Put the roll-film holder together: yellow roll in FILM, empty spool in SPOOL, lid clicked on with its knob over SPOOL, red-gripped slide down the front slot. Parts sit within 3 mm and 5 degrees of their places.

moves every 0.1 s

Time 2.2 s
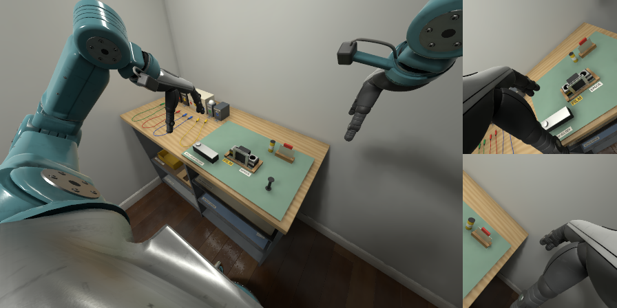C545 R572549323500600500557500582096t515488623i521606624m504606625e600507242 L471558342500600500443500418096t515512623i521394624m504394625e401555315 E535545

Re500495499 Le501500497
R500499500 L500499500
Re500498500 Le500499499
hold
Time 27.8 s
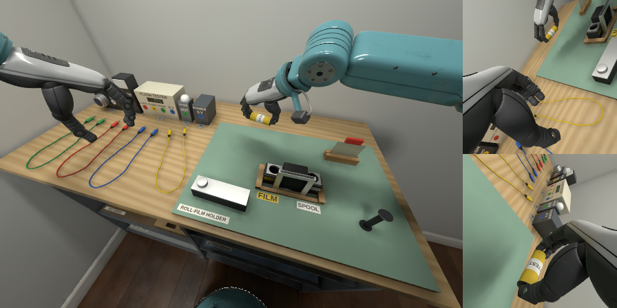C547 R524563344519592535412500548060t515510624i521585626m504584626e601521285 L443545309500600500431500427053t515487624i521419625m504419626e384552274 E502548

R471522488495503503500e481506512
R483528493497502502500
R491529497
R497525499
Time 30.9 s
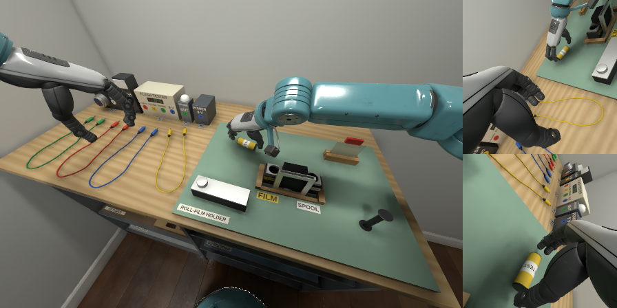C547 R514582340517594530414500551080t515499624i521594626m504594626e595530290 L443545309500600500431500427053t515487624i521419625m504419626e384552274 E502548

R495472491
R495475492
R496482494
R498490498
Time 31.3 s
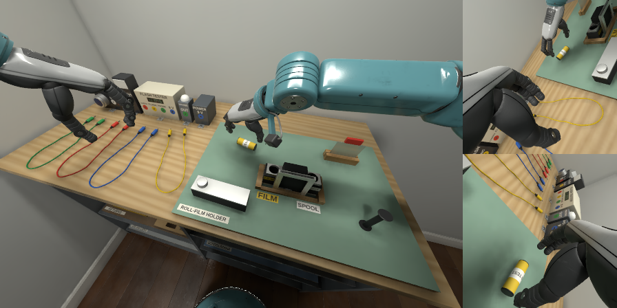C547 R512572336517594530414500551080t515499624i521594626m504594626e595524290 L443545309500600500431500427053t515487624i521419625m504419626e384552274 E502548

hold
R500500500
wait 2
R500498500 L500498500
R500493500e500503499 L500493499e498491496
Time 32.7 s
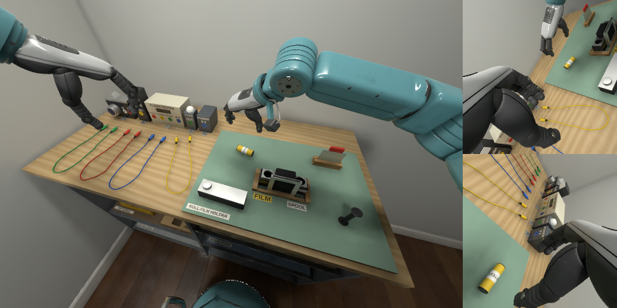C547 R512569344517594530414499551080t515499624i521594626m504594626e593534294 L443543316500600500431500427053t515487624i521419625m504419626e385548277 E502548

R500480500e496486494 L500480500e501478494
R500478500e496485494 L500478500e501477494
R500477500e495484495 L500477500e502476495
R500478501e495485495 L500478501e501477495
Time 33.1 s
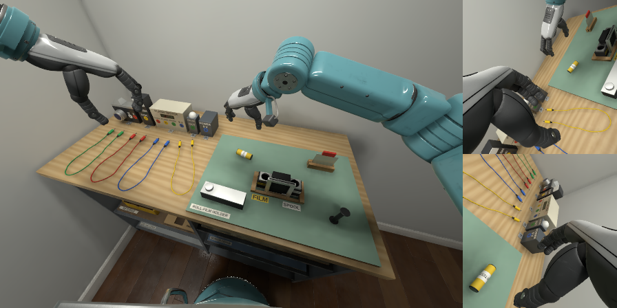C547 R512569348517594530414499551080t515499624i521594626m504594626e591538296 L443543321500600500431500427053t515487624i521419625m504419626e385549279 E502548

R500480501e495486495 L500479501e501478496
R500481500e496486495 L500481501e501479495
R500480500e495486495 L500480500e502478496
R500479501499500500500e494487495 L500479500e502477496
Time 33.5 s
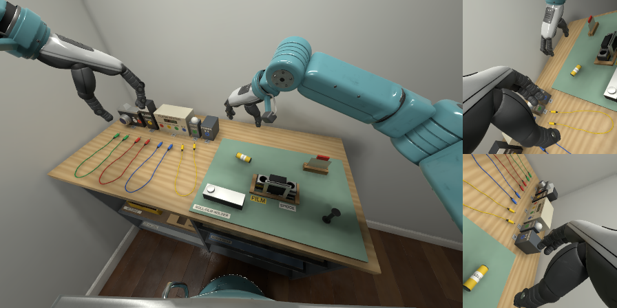C547 R513570352517594530414499551080t515499624i521594626m504594626e589542297 L443544325500600500431500428053t515487624i521419625m504419626e386549281 E502548

R500482501e494489495 L500481501e501478495
R501487501e495492495 L500486501e500482494
R500494500e496500497 L500493501499500500500e500490496
Re497504499
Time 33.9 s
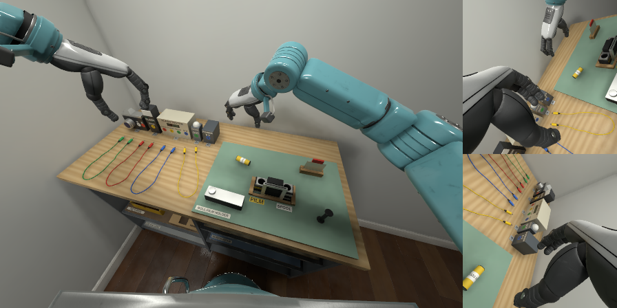C547 R513573355517594529414500551080t515499624i521594626m504594626e587546298 L444546328500600499431500427053t515487624i521419625m504419626e386549281 E502548

L500501501
hold
hold
hold
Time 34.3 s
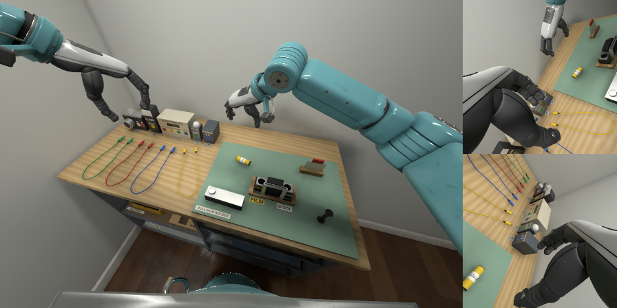C547 R513573355517594529414500551080t515499624i521594626m504594626e587547298 L444546328500600499431500427053t515487624i521419625m504419626e386549281 E502548

B500500499
B500500492
B499500478
B499500463
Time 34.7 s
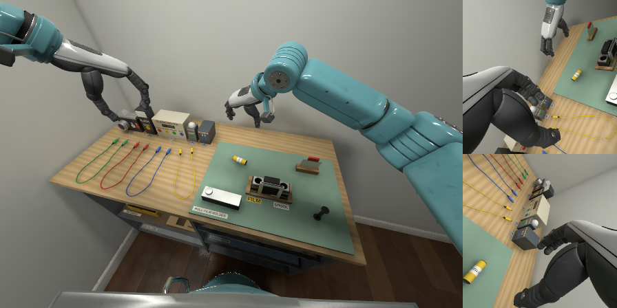C547 R513573355517594529414500551080t515499624i521594626m504594626e586547299 L444546328500600499431500427053t515487624i521419625m504419626e386549279 E502548

B499500449
B499501439
B498501433
B498500430
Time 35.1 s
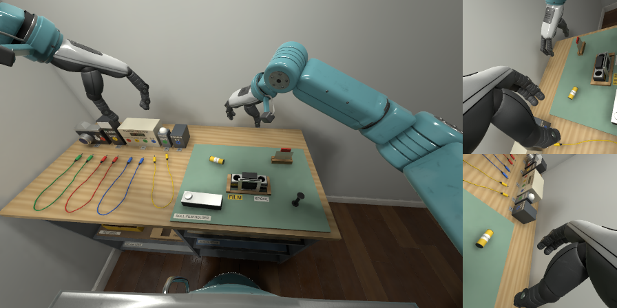C547 R513573355517594529414500551080t515499624i521594626m504594626e587547297 L444546328500600499431499427053t515487624i521419625m504419626e387549281 E502548

B498500431
B498501435
B499501443
B499500455
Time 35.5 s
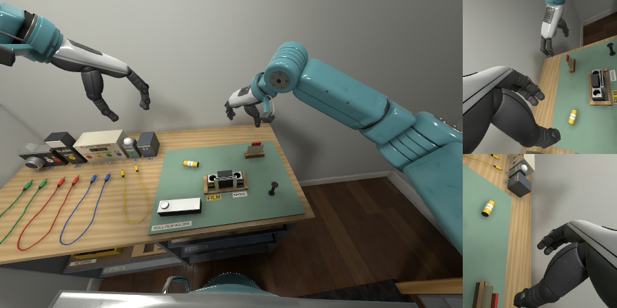C547 R513573355517594529414500551080t515499624i521594626m504594626e587547298 L444546328500600499431499427053t515487624i521419625m504419626e386549281 E502548

B499500469
B499500484
hold
hold
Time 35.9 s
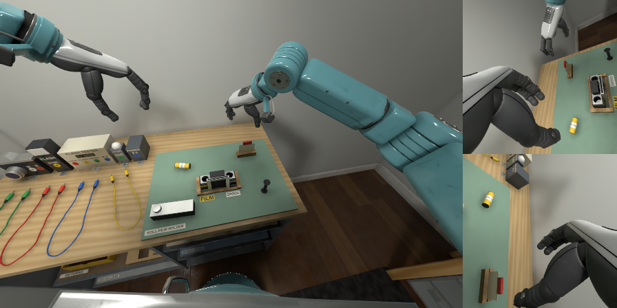C547 R513573355517594529414500551080t515499624i521594626m504594626e587547298 L444546328500600499431500427053t515487624i521419625m504419626e387549281 E502548

hold
hold
hold
hold
R507503497498500501500t500504500i500499500m500497500 L502506503501497501500t500496500i500503500m500504500
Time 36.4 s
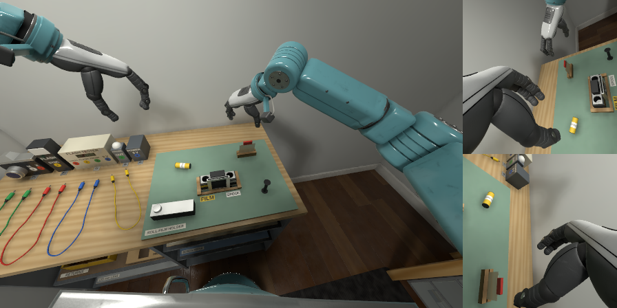C547 R513573355517594529414500551080t515499624i521594626m504594626e587547298 L444546328500600499431500427053t515487624i521419625m504419626e386549281 E502548

R516506494496500502500t500510500i500493500m500491500 L504513507503494503500t500494500i500505500m500505500
R527511490494500504500t500513500i500490500m500488500 L508521512504491505500i500505500m500505500
R534514486492500505500t500512500i500490500m500488500 L510528516505488507500t500496500i500505500m500505500
R540517484491501505500t500511500i500490500m500488500 L511532518506486508500t500496500i500504500m500505500
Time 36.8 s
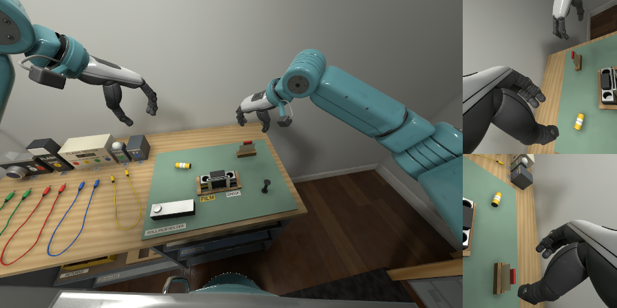C547 R523577350513597522414500551058t515511624i521585626m504583626e597550293 L446554332493600504441499419042t515482624i521424625m504424626e388552282 E502548

R542517484490501505500t500510500i500490500m500488500 L511533518506485508500i500504500m500504500
R542518483490500506500t500508500i500489500m500494500 L511533519505485509500t500498500i500501500m500501500
R540517484490500506500t500502500i500494500m500496500 L511533519505485509500t501489498i500507499m500504499
R535515486492500505500t500502500i500496500 L512534520504485509500t500499500i500501500m500501500
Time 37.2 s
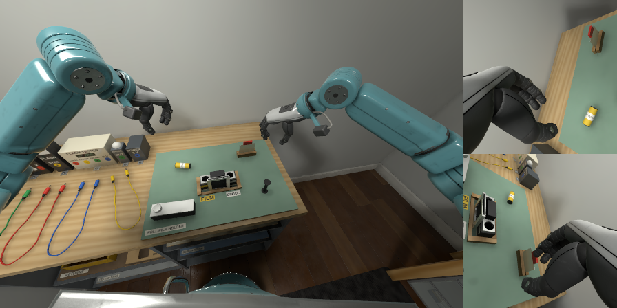C547 R539584343504600508414499552038t515521624i521573626m504573626e610555282 L450568340479597508460499408034t515477624i521428625m504428625e394557286 E502548

R529512488493500503500i500497499m500497499 L511535519504485509500t501492499i500505499m500504499
R520509492495500502500t500507499i500494499m500496499 L511536519504485510500t500504501i500498501m500499500
R513506495496501502500t499500500i500499500m500499500 L510538518503486509500
R507503498t499500500i500502500m500501500 L508540516502489508500
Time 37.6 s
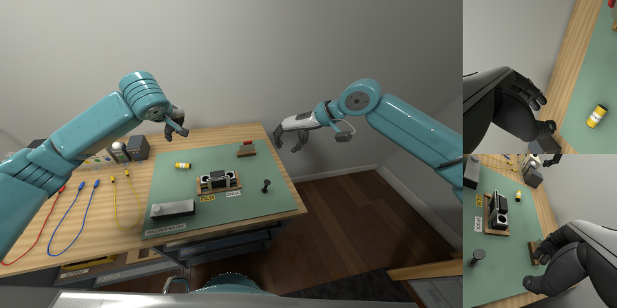C547 R549588338500600501415500552030t515524624i521568625m504569625e616556276 L454583348465593507481500402031t516476624i521430625m504430625e405563291 E502548

Rt500498500 L506541512501492506500
L504540507501494504500
L503538504501496502500
L501536503
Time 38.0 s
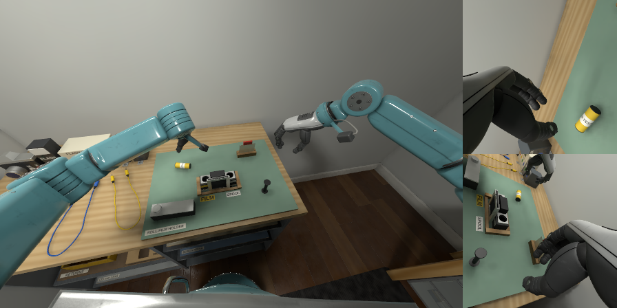C547 R549588338500600500415500552034t515522624i521572625m504571625e617556275 L456600352458591504491500400033t515478624i521429626m504429625e411570291 E502548

L500534501e500510494
L500532500500500500500
L500530500
L501525500
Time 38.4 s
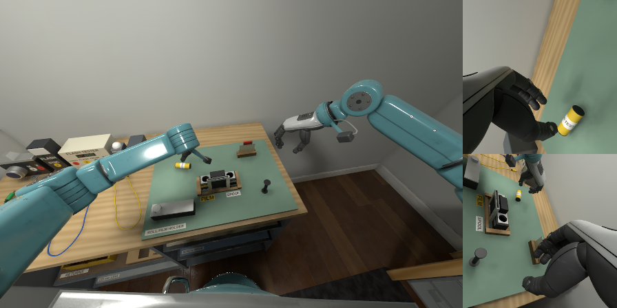C547 R549588338500600500415500552034t515522624i521572625m504571625e617556275 L456614352458591504491500400033t515478624i521429626m504429625e411574289 E502548

L500517500
L500509500
hold
hold
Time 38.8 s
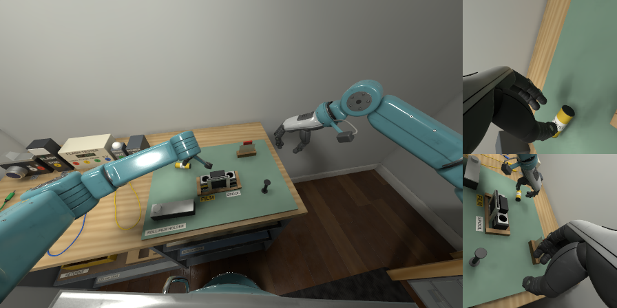C547 R549588338500600500415500552034t515522624i521572625m504571625e617556275 L456619352458591504491500400033t515478624i521429626m504429625e411576288 E502548

hold
L499507499
L499515499
L500520499
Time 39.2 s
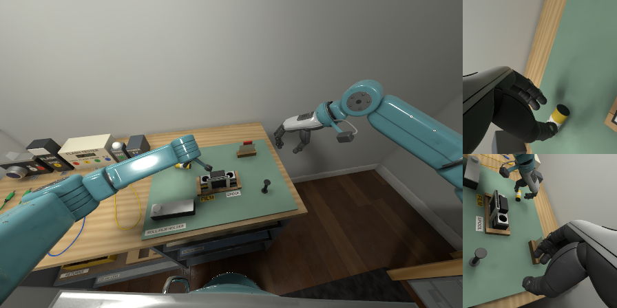C547 R549588338500600500415500552034t515522624i521572625m504571625e617556275 L456623352458591504491500400033t515478624i521429626m504429625e412578287 E502548

L500520500
L500517500
L500514499
L500507500
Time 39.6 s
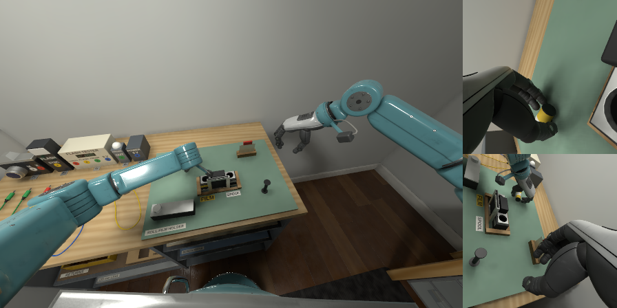C547 R549588338500600500415500552034t515522624i521572625m504571625e617556275 L456629352458591504491500400033t515478624i521429626m504429625e413580286 E502548

L500503500
hold
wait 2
Lt500495500i500506500m500504500
hold
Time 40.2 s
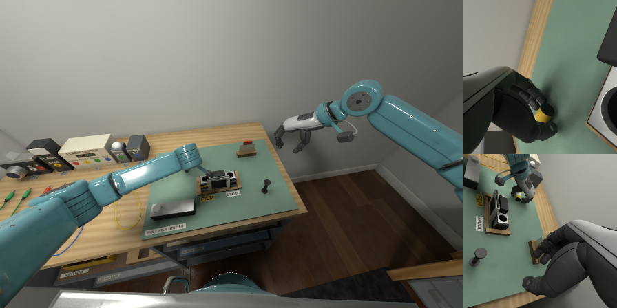C547 R549588338500600500415500552034t515522624i521572625m504571625e617556275 L456630352458591504491500400032t515477624i521430626m504430625e413581285 E502548

Lt500495500i500506500m500504500
Lt500496500i500506500m500504500
Lt500496500i500506500m500504500
Lt500501500i500502499m500504500
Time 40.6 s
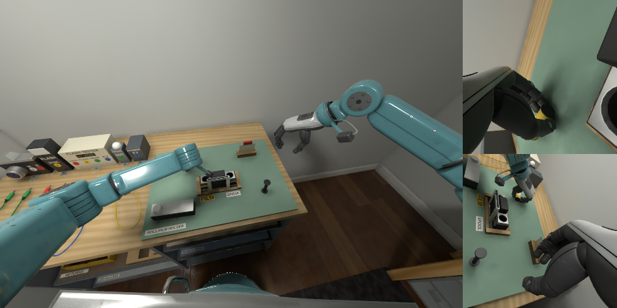C547 R549588338500600500415500552034t515522624i521572625m504571625e617556275 L456630352458591504491500400021t515472625i521437626m504435625e413581285 E502548

Lm500504500
Li500500499m500505500
Lt500494499i500503500m500499500
Lt501488497i500507498m500500499
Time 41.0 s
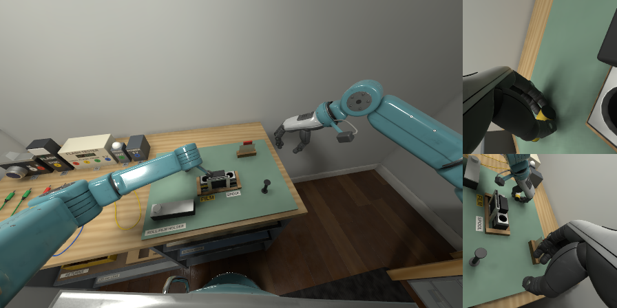C547 R549588338500600500415500552034t515522624i521572625m504571625e617556275 L456630352458591504491500400021t515474625i521437625m504438626e413581285 E502548

Lt501482495i499511497m500502498
Li499511496m500505498
L500494500
L500484500500500499500i500511496
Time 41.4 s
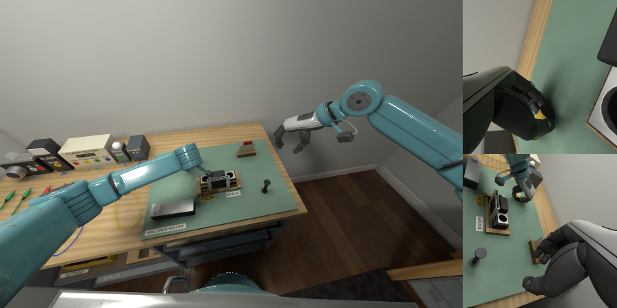C547 R549588338500600500415500552034t515522624i521572625m504571625e617556275 L456629352458591504491500400018t515471624i521438625m504437625e413580285 E502548

L502476497499500493500e489491502
Re501497500 L506472492498500482500e480491495
L508473488498499474500e474495487
L509477485498499470500e472498481
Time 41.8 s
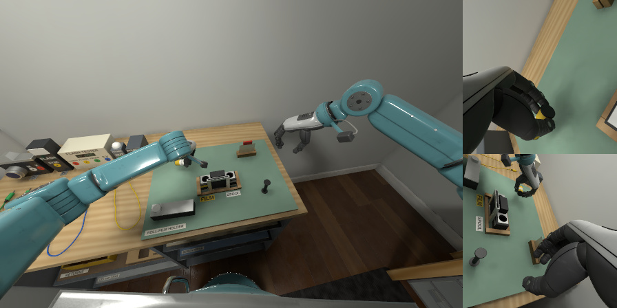C547 R549588338500600500415500552034t515522624i521572625m504571625e617555275 L459618349479598502491500400018t515471624i522438625m504437625e405577283 E502548

L510481485497500468500
L510482485497500467500
L510483485497500468500
L510483485497500468500
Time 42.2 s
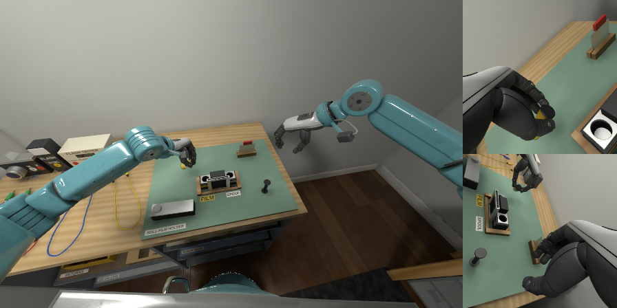C547 R549588338500600500415500552034t515522624i521572625m504571625e617555275 L464612343520598498491500400018t515471624i522438625m504437625e394578273 E502548

L510484485497500468500
L511485485497499468500
L511486485498499468500
L512486485498500468500
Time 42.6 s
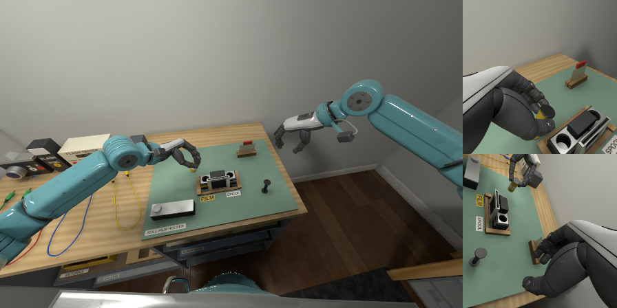C547 R549588338500600500415500552034t515522624i521572625m504571625e617556275 L471603336566575495492500400018t515471624i522438625m504437625e387579262 E502548

L511488486498500470500
L510492487498500473500
L507500491498500480500
L503509496499499489500
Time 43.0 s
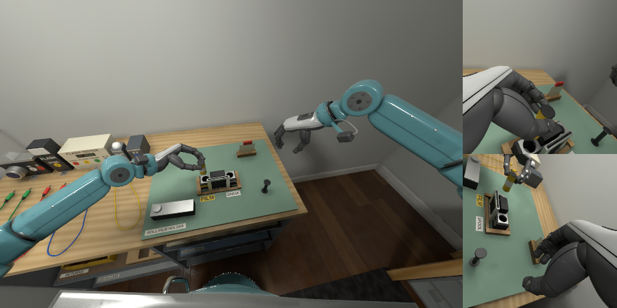C547 R549588338500600500415500552034t515522624i521572625m504571625e617556275 L476599330589545493492500400018t515471624i522438625m504437625e385582253 E502548

L502511499e501502498
L501507500
Lt503485496i499511497
hold
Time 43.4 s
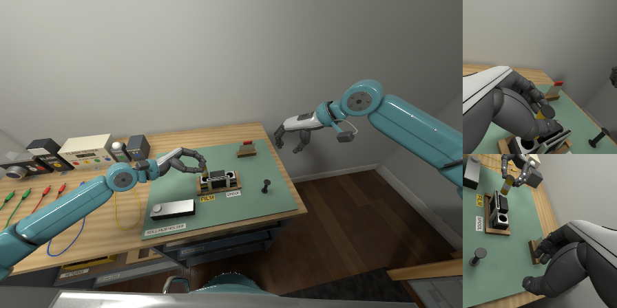C547 R549588338500600500415500552034t515522624i521572625m504571625e617555275 L476602330590542493493500400018t515471624i522438625m504437625e385582253 E502548

hold
L500502500499501501500
L500505501498501502500
L501507502497500502500
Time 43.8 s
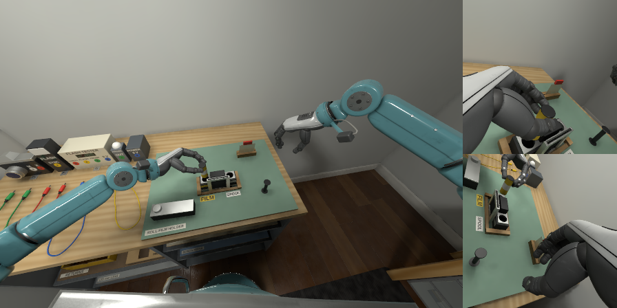C547 R549588338500600500415500552034t515522624i521572625m504571625e617555275 L476603330590543492492498400018t516471624i521438626m504438625e385582253 E502548

L501509501497500502500
L500511501498500501500
L500512501
L500513500
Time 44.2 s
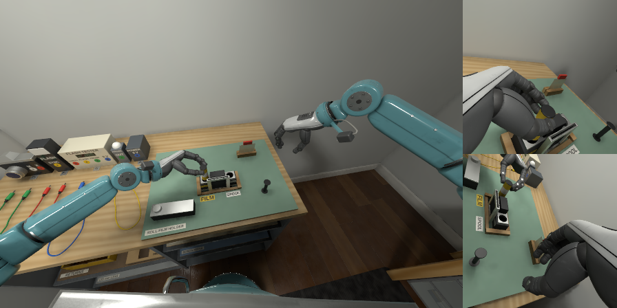C547 R549588338500600500415500552034t515522624i521572625m504571625e617556275 L477607331589544491492495400018t516471624i521438626m504438625e387584254 E502548

L500515500
L500517499
L500519500
L500517500
